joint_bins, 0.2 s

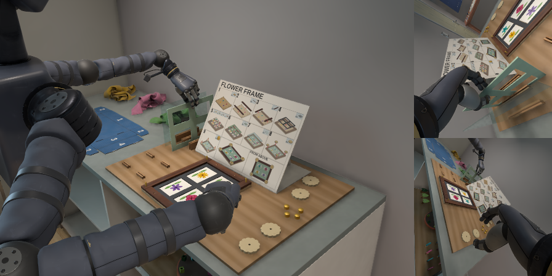R joints 113 136 -117 121 124 -57 -79, 293 -431 206, 37 17 -91, 61 69 38, 48, tips 15 15 125, 23 78 126, 6 78 125, -10 40 66, -21 39 60. L joints 74 26 -63 39 106 -69 -96, 723 210 187, 34 -6 -94, 2 100 -6, 19, tips 15 -30 124, 24 -64 125, 6 -64 125, -10 -40 66, -21 -39 59. Torso joints 753. Base. Camera -170 -944 748, 58 69 -44, 75 -66 -5

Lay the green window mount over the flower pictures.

128 128 128 128 128 128 128 129 128 128 128 128 128 128 128 128 128 128 128 128 128 128 128 128 128 128 128 128 128 128 44 128 127 128 128 129 128 128 129 128 128 128 128 128 128 128 128 128 128 128
